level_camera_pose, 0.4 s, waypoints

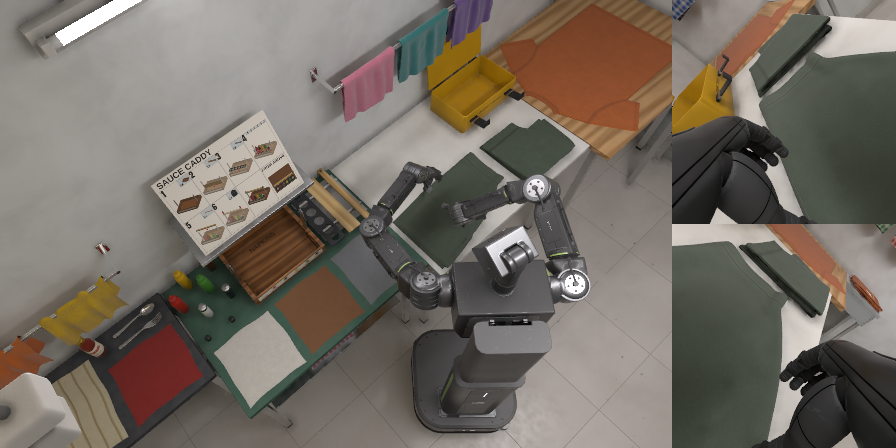R 348 1748 947, 0 100 0, 77 0 64, 61, tips 12 2 104, 18 76 106, 3 77 105, -11 77 102, -23 78 91. L 212 1730 1105, 0 100 0, -76 0 -65, 62, tips 12 -2 105, 18 -76 105, 3 -76 106, -11 -77 102, -22 -75 92. Base. Camera 1821, -9 87 48, 99 10 0
R587937487500600500577500564061t500500500i500500500m500500500r500500500l500500500 L553933526500600500424500435062t500500500i500500500m500500500r500500500l500500500 B500500500

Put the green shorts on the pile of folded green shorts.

R588951487500600500577500564062 L555951527500600500423500436062l499497498
